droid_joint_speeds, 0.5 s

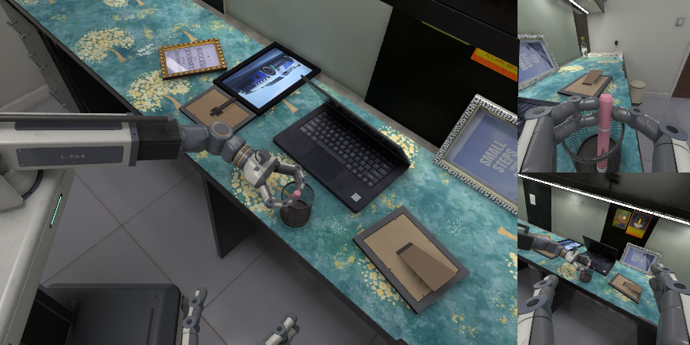R joints 25 98 37 78 -89 -10, 574 -148 344, 46 87 -21, 87 -38 31, 126, tips 0 -75 146, 12 74 147, -12 74 147. L joints 18 71 78 89 -52 -20, 693 183 114, 80 -56 -22, -59 -81 -9, 13, tips 0 17 129, 12 -13 130, -12 -13 130. Torso joints 671. Camera 597 -303 908, 0 57 -82, 100 0 0

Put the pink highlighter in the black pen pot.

[0.00, 0.00, 0.000, 0.00, 0.00, 0.00, 0.00, 0.000, 0.000, 0.000, 0.000, 0.000, 0.000, 0.000, 0.000, 0.000, 0.00, 0.00, 0.001, 0.00, 0.00, 0.00, 0.81, 0.000, 0.020, 0.004, 0.000, -0.019, 0.003, 0.000, -0.019, 0.004, 0.000]
